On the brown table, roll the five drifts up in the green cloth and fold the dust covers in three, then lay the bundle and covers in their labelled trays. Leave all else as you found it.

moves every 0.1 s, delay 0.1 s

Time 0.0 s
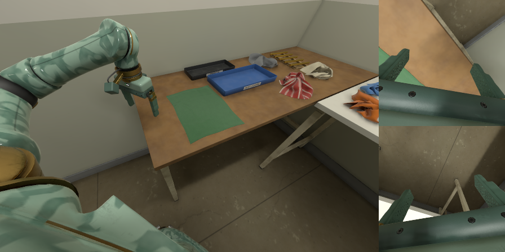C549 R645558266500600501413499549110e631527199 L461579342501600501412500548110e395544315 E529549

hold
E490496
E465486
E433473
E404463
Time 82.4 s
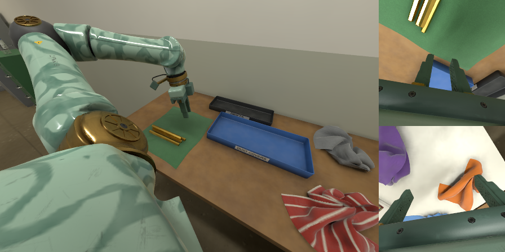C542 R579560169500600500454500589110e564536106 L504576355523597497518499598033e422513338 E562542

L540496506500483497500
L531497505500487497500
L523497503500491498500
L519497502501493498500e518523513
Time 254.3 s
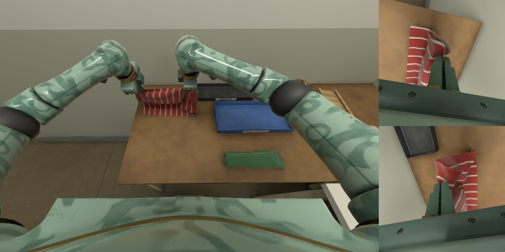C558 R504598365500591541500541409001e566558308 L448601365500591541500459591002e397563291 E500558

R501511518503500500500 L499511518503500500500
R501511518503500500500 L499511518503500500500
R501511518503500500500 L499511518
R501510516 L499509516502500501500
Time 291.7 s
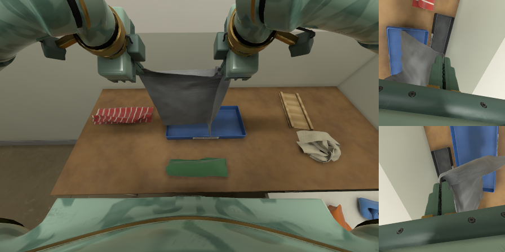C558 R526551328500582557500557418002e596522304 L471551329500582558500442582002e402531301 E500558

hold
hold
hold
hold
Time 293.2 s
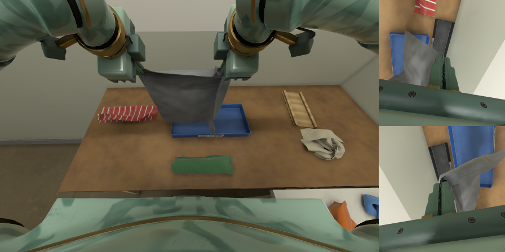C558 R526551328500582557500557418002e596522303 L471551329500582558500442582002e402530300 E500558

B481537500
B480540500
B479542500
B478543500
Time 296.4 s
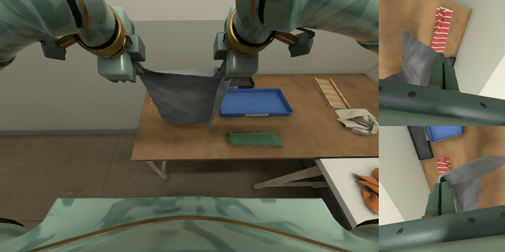C558 R526551328500582557500557418002e596522304 L471551329500582558500442582002e402531301 E500558

hold
hold
hold
hold
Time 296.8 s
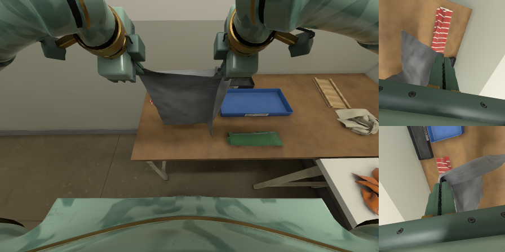C558 R526551328500582557500557418002e596522304 L471551329500582558500442582002e402531301 E500558

hold
R500501497498500500500 L500501497498500500500
R501503495496500500500 L501503495496500500500
R502507491493500500500 L501506491493500500500
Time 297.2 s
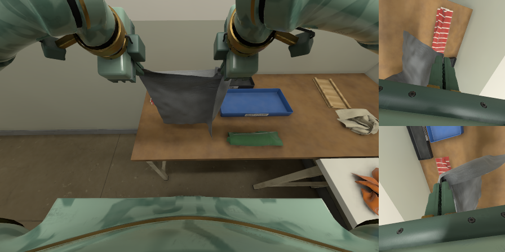C558 R526551328500583556500556417002e596522304 L471552328500582557500443582002e402530301 E500558

R502510488490500500500 L502510487490500500500
R502512484487500500500 L502512484487500500500
R502514482485500500500 L502513482485500501500
R503514481484500500500 L503513481484500500500
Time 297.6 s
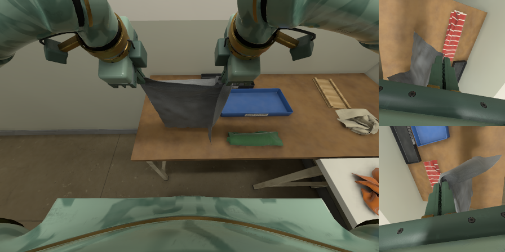C558 R527555323500590544500544410002e597522303 L471556323500590544500456590002e402529301 E500558

R503514482484500500500 L503514481484500500500
R500514484484500500500 L500514484484500500500e501508501
R498515487486499500500 L497514487485500500500
R494516492490500500500e494515505 L493516492490500500500
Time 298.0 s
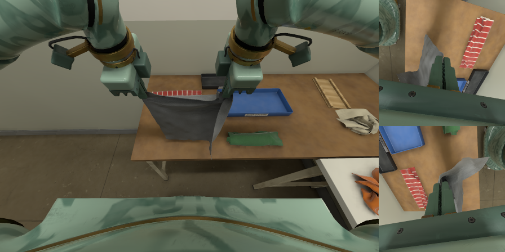C558 R528562316500598521500521402002e598524303 L472562316500598521500479598002e402530301 E500558

R490517497495500500500 L490517496495500500500
R487517500497500500500 L487517500497500500500
R486517502498500500500 L486516503497500500500
R486516505498500500500 L486516505
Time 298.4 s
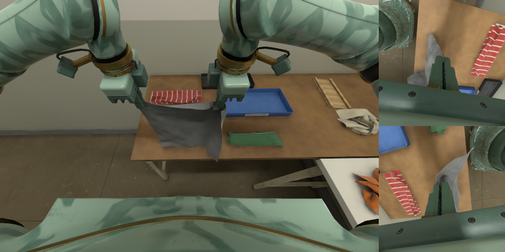C558 R524569314500599510500510401002e594530305 L468569314500599511500489599002e399536299 E500558

R487516507498500500500 L487516506498500501500
R488515508498500500500 L487515508497500501500
R488515509498500500500 L488514509497500500500
R488515510497500500500 L488514510498500500500
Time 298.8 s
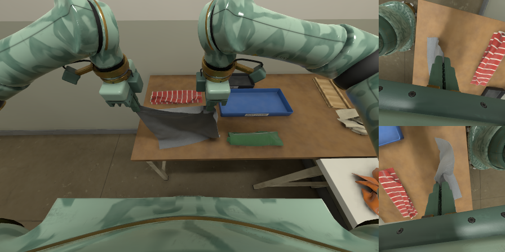C558 R518576317500600507500507400002e588536308 L462577317500600507500493600002e395543296 E500558

R489514510497500500500 L488515510497500500500e496517493
R489514510498500500500 L488515510497500500500
R489514511498500500500e487518501 L489514510498500500500
R490515511e488518501 L490514511498499500500
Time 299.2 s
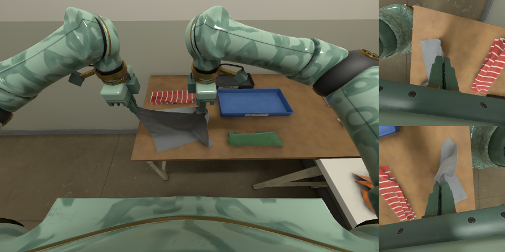C558 R512583322501600502500502400002e582542309 L457584322500600502500498600002e393550293 E500558

R493515512499500500500 L492515513
R496515513 L495516514
R497515514 L497515514
R498516514 L498515514
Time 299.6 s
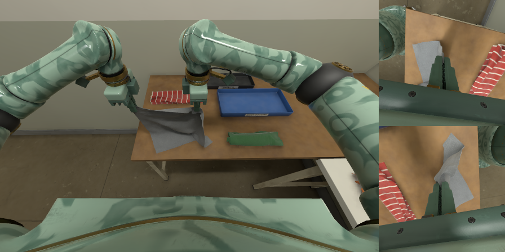C558 R509590327501600500500500400002e577549309 L453591327500600500499500600002e393556291 E500558

R498515514 L499515514
R499514513 L499514513
R499512510 L499512511
R499508507 L499508507
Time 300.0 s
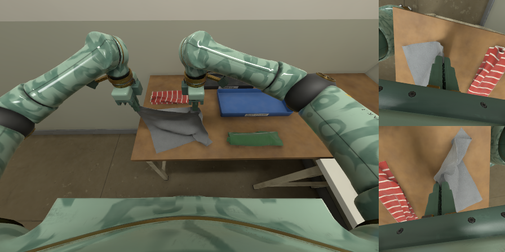C558 R508597334501600500500500400002e574554309 L453597334500600500499500600002e396561291 E500558

R500504504 L499504504
R500501502
L500500500
hold
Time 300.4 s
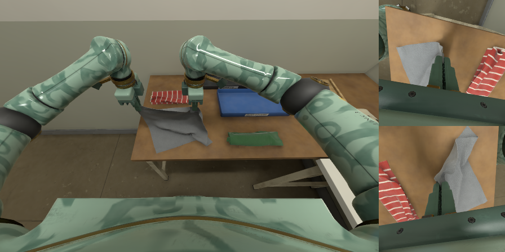C558 R508600336500600500500500400002e573556308 L452600336500600500499500600002e397563291 E500558

hold
hold
R500497498500500502500 L500497498
R500494497500500504500 L500494497e501499501
R501490496500500507500 L501489496
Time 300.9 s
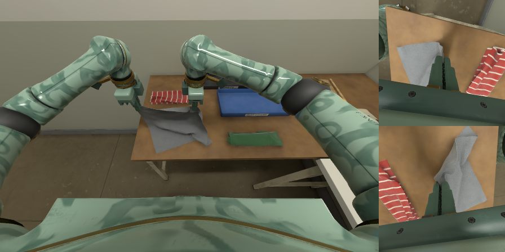C558 R508599336498600500500500400002e574556308 L452599336500600500499500600002e397563291 E500558

R501486494499500510500e515508495 L501485494499501500500
R500482492499500514500e518510493 L501481493
R499479492499500516500 L501478492
R500477491499499516500 L501476491
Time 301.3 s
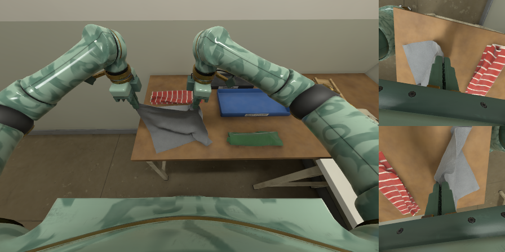C558 R508592333481598500500500400002e580559306 L453592334500600500500500600002e396559292 E500558

R500477491500500516500 L501476491
R500477491500500517500 L501477491
R500477490499500517500 L501477490
R500478489499500516500 L501478489e494476500
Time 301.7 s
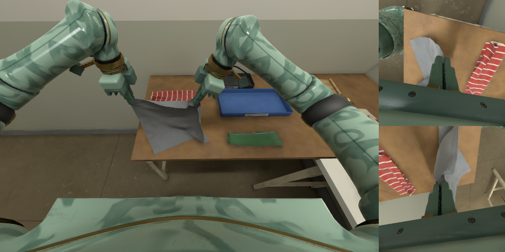C558 R508582330457590500500500400002e589563302 L453582330500600500500500600002e394550293 E500558

R499478487500500516500 L500478487
R499479485501500514500 L500479485501500498500
R500480484501499512500e509512489 L501480484501500496500
R500481483501499512500 L501481482501500495500
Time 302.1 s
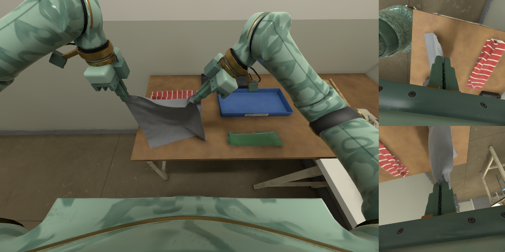C558 R508572324438578501500501400002e596567297 L453573324502600501500499600002e390541292 E500558

R499483481501500512500 L501482481501500495500
R499483480501500511500 L501483481501501496500
R499483481501499511500 L501484481501501496500
R500486484501499510500 L500486483501500496500
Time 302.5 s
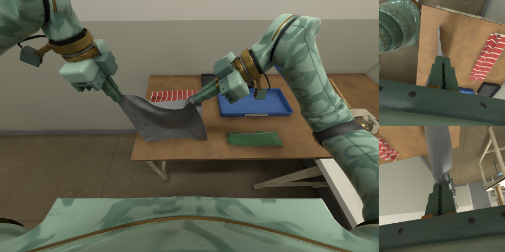C558 R508564316425566502500504400002e600573292 L454565316509600504501496600002e386537288 E500558

R500488486501500508500 L500488486501500497500
R499491490500500505500 L501491490500500498500
R499495494500499503500 L501495494
R500498497500499502500 L500498498
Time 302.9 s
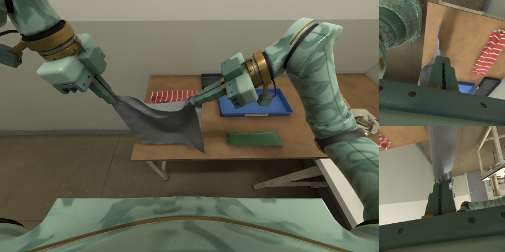C558 R508560310419558503500505400002e602576288 L454560310513599505500495600002e383534285 E500558

L500499499
hold
hold
hold
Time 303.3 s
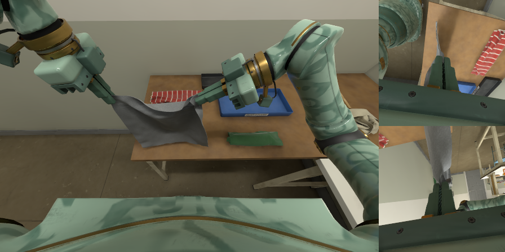C558 R508560310418557502501505400002e603576287 L454560310513599505500495600002e383533285 E500558

hold
hold
hold
hold
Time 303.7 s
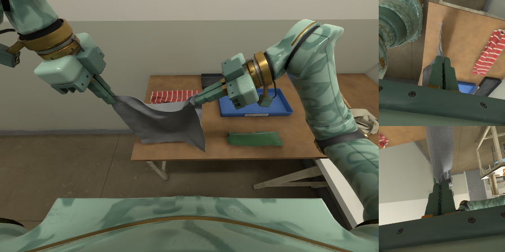C558 R508560310418557502501505400002e603576287 L454560310513599505500495600002e383533285 E500558

hold
hold
hold
hold
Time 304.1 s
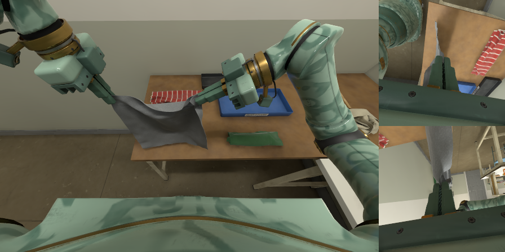C558 R508560310418557502501505400002e603576287 L454560310513599505500495600002e383533285 E500558

hold
hold
hold
hold
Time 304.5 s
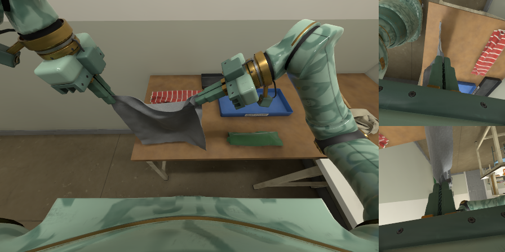C558 R508560310418557502501505400002e603576287 L454560310513599505500495600002e383533285 E500558

hold
hold
hold
hold
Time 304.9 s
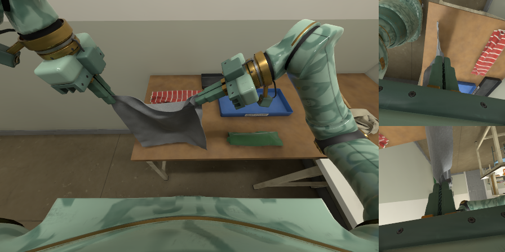C558 R508560310418557502501505400002e603576287 L454560310513599505500495600002e383533285 E500558

hold
hold
hold
hold
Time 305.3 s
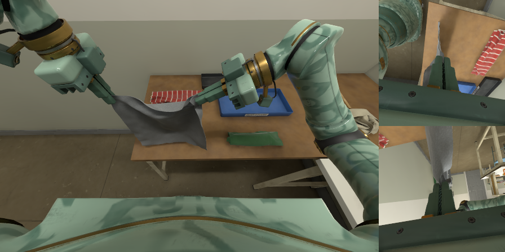C558 R508560310418557502501505400002e603576287 L454560310513599505500495600002e383533285 E500558

hold
hold
R500501500 L499501500
R501502500 L499503500
R502505500 L498505500500500501500
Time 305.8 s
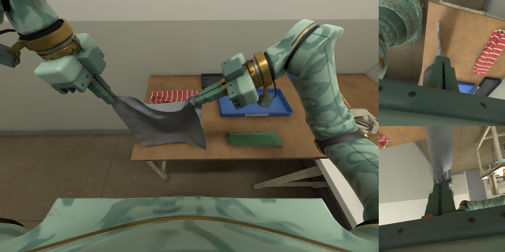C558 R508560310418557502501505400002e602577287 L454560310513599505500495600002e383534285 E500558

R502509500 L497508500501500502500
R503511502500501500500e499510493 L496510501501500503500
R503512503500501499500e499510493 L496512503500499503500
R502513505499500499500 L498514506498499502500
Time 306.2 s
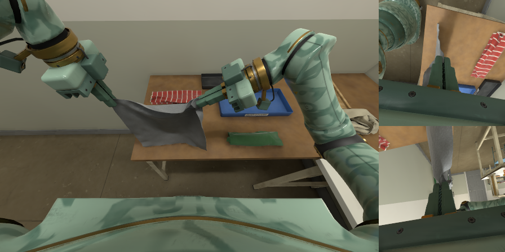C558 R509563311418557503500505400002e603579285 L452564310510599506501494600002e382535284 E500558

R501514507498500500500 L499514507497500502500
R500515509498500500500 L499514508498500502500
R500514509498500500500 L500514510498500502500
R500514511498500500500 L500515511498500502500e507513506
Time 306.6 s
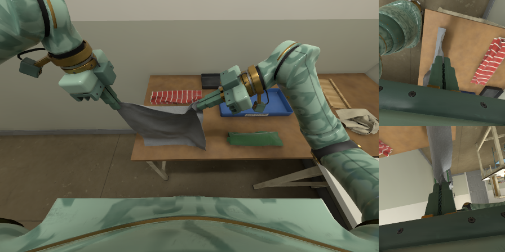C558 R510570314418557501500503400002e602583282 L452570314507600503500497600002e384539286 E500558

R500516513498500499500 L500515513
R500517514 L500516514500500501500
R500518515500501499500 L500517515500500501500
R500518516500501498500 L500517516500500501500
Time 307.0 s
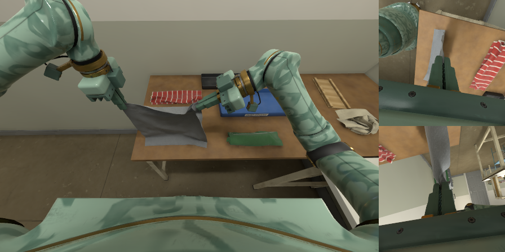C558 R510577320419558499501500400002e600585281 L452577320505600500500500600002e387544288 E500558

R500517516 L500517516500500502500
R500517516500500499500e490507500 L500517516
R501518516500500499500 L500518516500500501500
R500517516 L500517516500500501500
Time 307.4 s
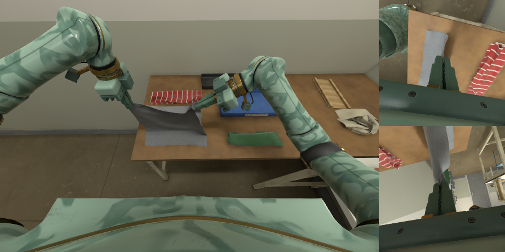C558 R509585327420559500500500400002e596588281 L452585327503600500500500600002e390550290 E500558

R500517516501500498500 L500517517501500501500
R500517516 L500517517501500501500
R500517516500501498500 L500517517
R500518517500501497500 L500517517500500501500
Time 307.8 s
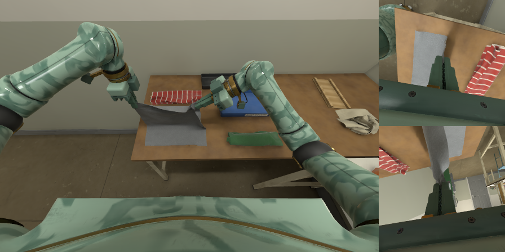C558 R510593335421561500501500400002e592589282 L452593335501600500500500600002e394556292 E500558

R500519518500500497500 L500519518e513517503
R500519518500500497500 L500519519e514519503
R500519519500500496500 L500519519
R500519519501500496500 L501519519
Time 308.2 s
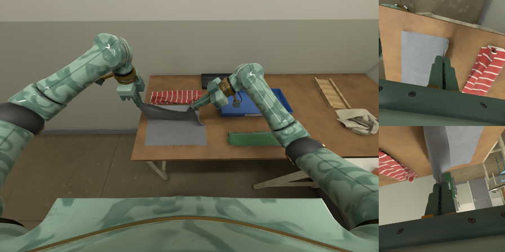C558 R510601343423564500500500400002e588589285 L452602343501600499500501600002e400563294 E500558

R500519519501501496500 L501519519501500500500
R500519519500501496500 L500518519
R500519519500500496500 L500519519
R501519520501500495500 L500519520
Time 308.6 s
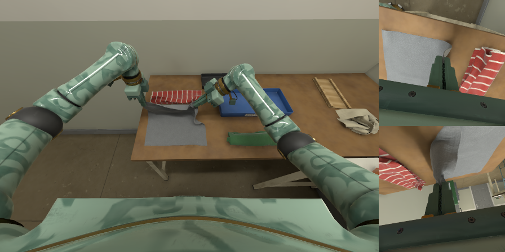C558 R509610352427568500500500400002e581587289 L452610352501600499500501600002e407568296 E500558

R500519519501501495500 L501519520
R500518519500501496500 L501518520
R500518519500500496500 L500518520
R500516518501500496500 L500516519
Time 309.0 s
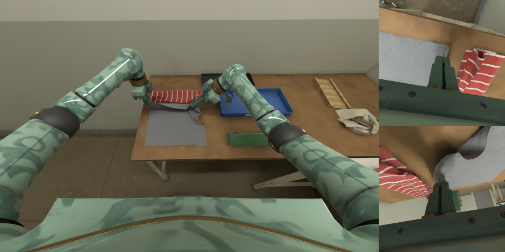C558 R509619361432573500500500400002e574584294 L452619361501600499500501600002e415571298 E500558

R500515517501500495500 L501514517
R501512515500501495500 L501511515
R500510512500501496500 L501509513
R500507508501500497500 L500506510
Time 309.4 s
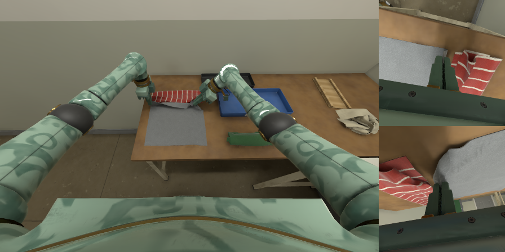C558 R509626369436577500500500400002e565577300 L452626368500600499500501600002e424570301 E500558

R500503505 L500503506
R501501502500500499500
L500499500
hold
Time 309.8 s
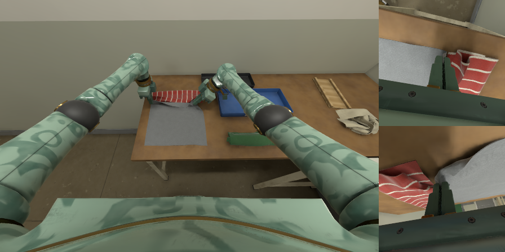C558 R509628371439579500500500400002e561573302 L452628371500600500500500600002e427569303 E500558

hold
hold
R500499499500500500510 L500500499500500500510
R500499499500500500504 L500499499500500500505
R499499500500500500503 L500499499500500500504
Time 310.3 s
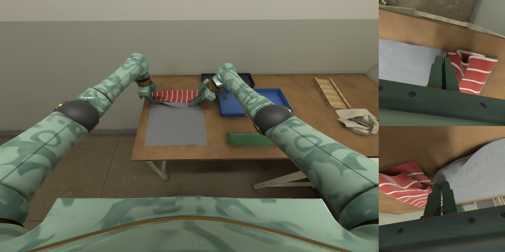C558 R509628371439579500500500400013e561573302 L452629371500600500500500600012e427569303 E500558

R499499499
R499498498500500500521 L499498499500500500513
R501494498500500499500 L498494497
R501488497500500497504 L498489495500500500503
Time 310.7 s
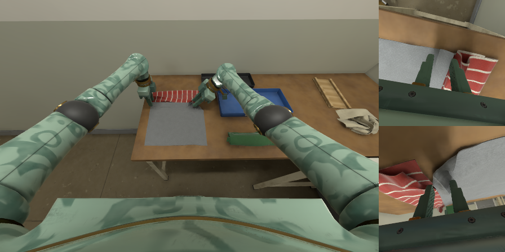C558 R509628371439579500500500400029e561573302 L452628371500600500500500600030e427569302 E500558

R503481492500500492500 L498482492
R506478488500500487504 L497477488500500500504
R507484480500500484500 L499483480
R508492473500500483503 L502493473499500500503
